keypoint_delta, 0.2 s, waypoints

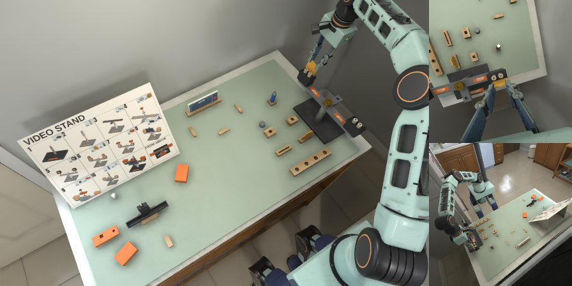R 369 755 741, -8 99 9, -50 -12 86, 29. Base. Camera 987, 0 88 47, 100 0 0

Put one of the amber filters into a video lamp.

R502499497486497525515503476 B500500500
